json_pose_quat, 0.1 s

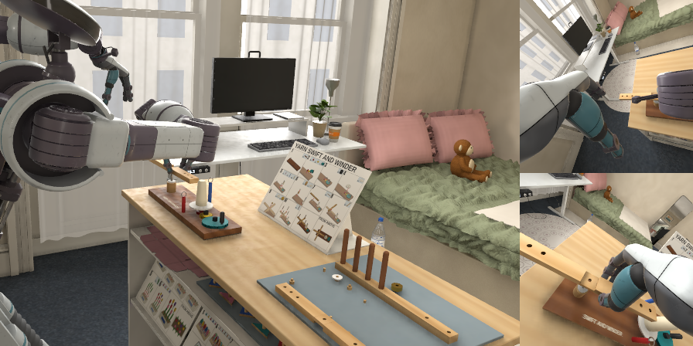R 638 450 134, 0 0 -100, 100 0 0, 30, tips 21 33 153, 34 84 155, 9 84 154. L 454 576 382, 0 0 -100, -82 -57 0, 119, tips 21 14 152, 30 -130 154, 6 -130 154. Base. Camera -233 -1396 755, 54 79 -29, 84 -54 7
{"right": {"position": [0.638, 0.450, 0.134], "rotation": [0.002, 0.709, 0.706, 0.000], "gripper": 0.030, "thumb": [0.021, 0.033, 0.153], "index": [0.034, 0.084, 0.155], "middle": [0.009, 0.084, 0.154]}, "left": {"position": [0.454, 0.576, 0.382], "rotation": [0.001, 0.886, -0.465, 0.000], "gripper": 0.119, "thumb": [0.021, 0.014, 0.152], "index": [0.030, -0.130, 0.154], "middle": [0.006, -0.130, 0.154]}, "base": [0.000, 0.000, 0.000]}

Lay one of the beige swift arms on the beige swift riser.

{"right": {"position": [0.639, 0.449, 0.132], "rotation": [-0.008, 0.709, 0.706, 0.006], "gripper": 0.015, "thumb": [0.024, 0.059, 0.145], "index": [0.032, 0.069, 0.151], "middle": [0.008, 0.073, 0.150]}}
